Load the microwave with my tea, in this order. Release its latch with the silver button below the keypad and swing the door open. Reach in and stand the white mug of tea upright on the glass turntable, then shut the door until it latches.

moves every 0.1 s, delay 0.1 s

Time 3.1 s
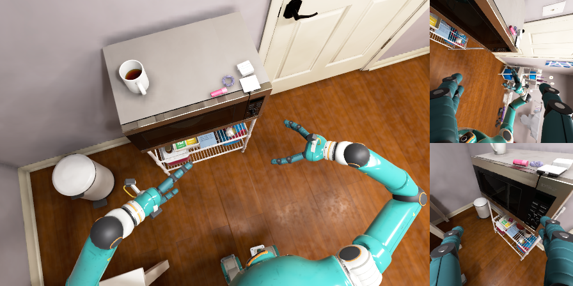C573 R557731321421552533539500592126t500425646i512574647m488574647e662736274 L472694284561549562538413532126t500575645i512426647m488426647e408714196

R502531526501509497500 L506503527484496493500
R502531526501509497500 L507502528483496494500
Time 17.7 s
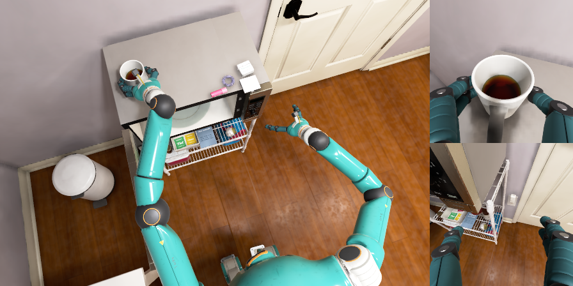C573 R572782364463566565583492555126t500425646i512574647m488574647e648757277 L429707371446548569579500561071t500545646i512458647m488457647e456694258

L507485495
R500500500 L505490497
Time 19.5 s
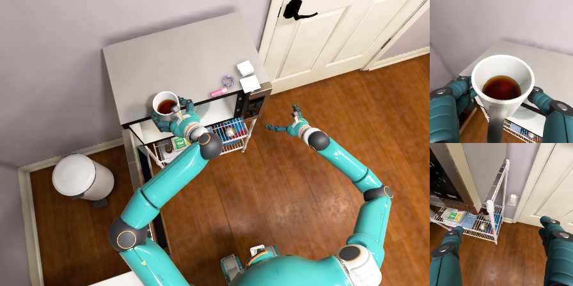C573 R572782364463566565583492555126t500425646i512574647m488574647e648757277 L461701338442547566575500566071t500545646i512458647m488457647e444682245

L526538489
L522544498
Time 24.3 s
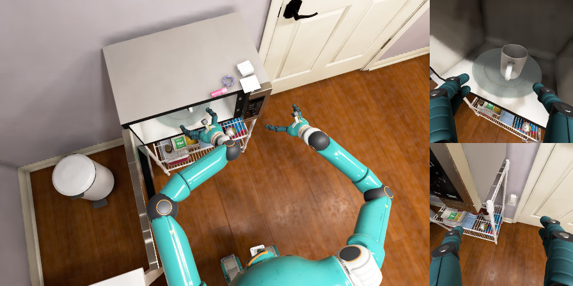C573 R572782364463566565583492555126t500425646i512574647m488574647e648757277 L478755350445551566575496566109t500564646i512438647m488438647e458710261

L490464462500493491500
L486463465500494490500
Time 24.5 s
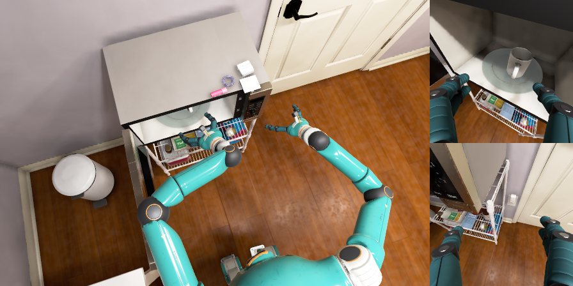C573 R572782364463566565583492555126t500425646i512574647m488574647e648757277 L477746339445554563570490570109t500564646i512438647m488438647e449703256

L483462467500494489500
L481461470500494489500t500502500i500498500m500497500
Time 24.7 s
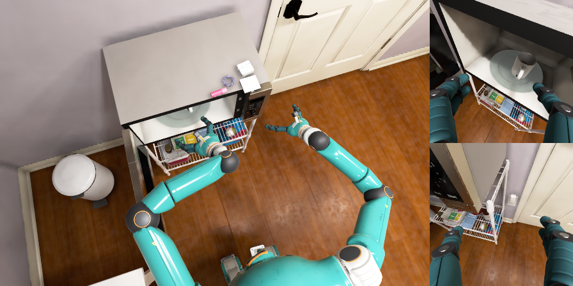C573 R572782364463566565583492555126t500425646i512574647m488574647e648757277 L474740333446557562568486572109t500564646i512438647m488438647e446701254

L479463473499495490500
L479466477499496491500t500508500i500492500m500492500e477482473
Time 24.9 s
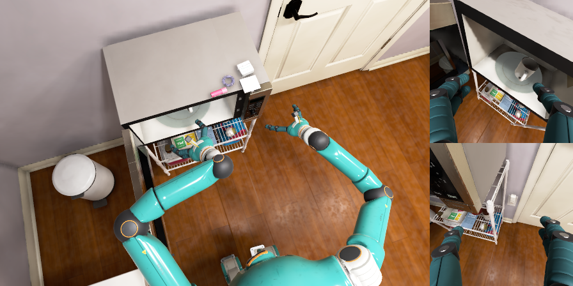C573 R572782364463566565583492555126t500425646i512574647m488574647e648757277 L469730325449562559562479575111t500565646i512437647m488436647e437695246

L479469480500497491500t500510500i500490500m500491500e481485475
L480472482500497492500m500492500e483487476
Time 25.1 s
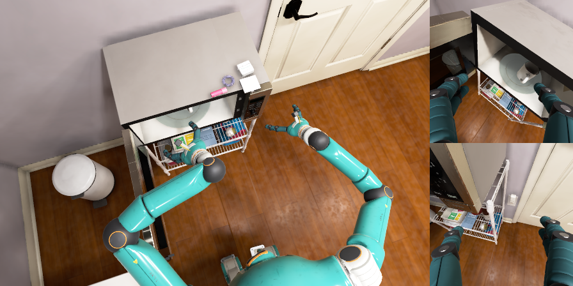C573 R572782364463566565583492555126t500425646i512574647m488574647e648757277 L466725321451565558560476577116t500567646i512434647m488434647e435693243

L479473482500497493500
L478473483500498493500
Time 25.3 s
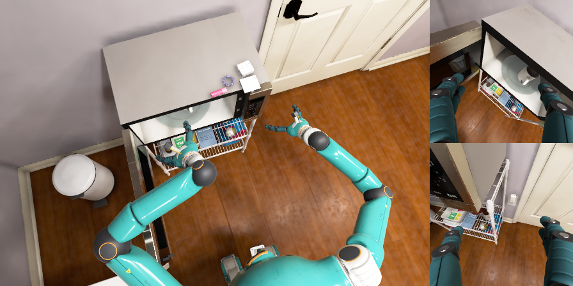C573 R572781364463566565583492555126t500425646i512574647m488574647e648757277 L461717316455568558556471578126t500575646i512426646m488426647e429688234

L477477483499498493500
L476477483499499494500
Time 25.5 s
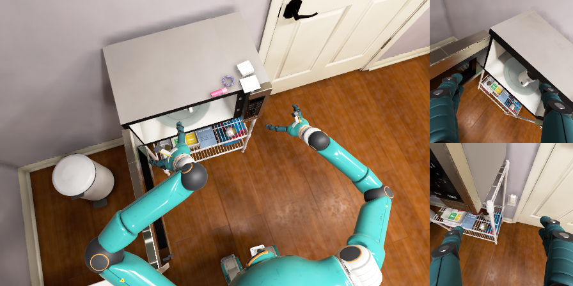C573 R572782364463566565583492555126t500425646i512574647m488574647e648757277 L457713313457570557554469578126t500575646i512426647m488425647e427688232

L474479482500499494500
L471483481500499493500
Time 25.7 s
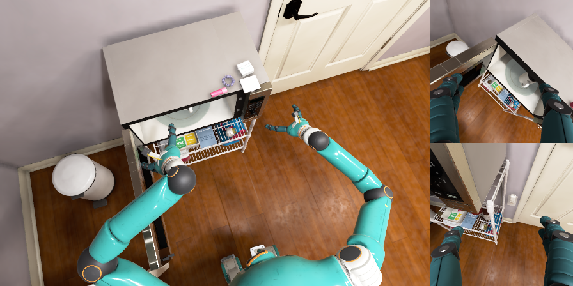C573 R572782364463566565583492555126t500425646i512574647m488574647e648757277 L450707308461573556551466579126t500575646i512426647m488426647e423687223

L469488480500500493500
L469494480501500492500
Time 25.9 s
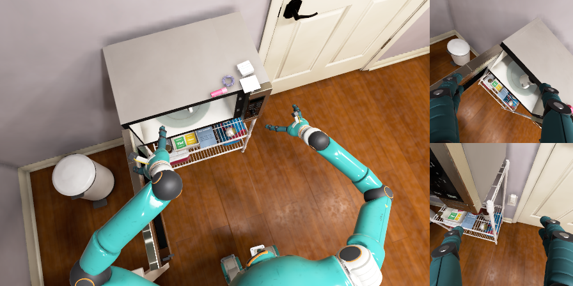C573 R572782364463566565583492555126t500425646i512574647m488574647e648757277 L446704305464574556549464579126t500575646i512426647m488426647e421687220

L469501480502500492500
L472510480503501491500
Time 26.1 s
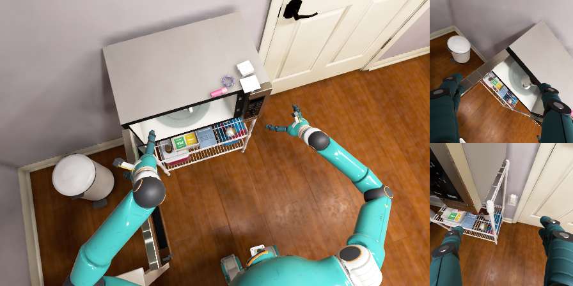C573 R572782364463566565583492555126t500425646i512574647m488574647e648757277 L439702300468576557547460579126t500575646i512426647m488426647e417688212

L476519481505501489500
L482524484505500489500
